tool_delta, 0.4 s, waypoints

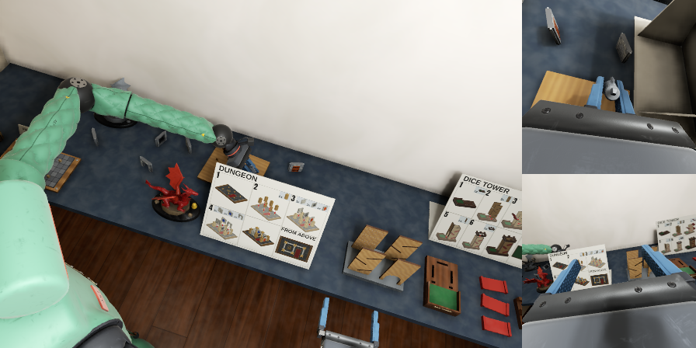R 348 967 307, 25 7 97, 97 -4 -24, 110. L 146 1299 932, 68 68 -27, -34 -3 -94, 21. Base. Camera 2187, 11 81 58, 99 -13 0

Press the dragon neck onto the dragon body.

R501499500500500500500 L496474362502500497480 B500500500
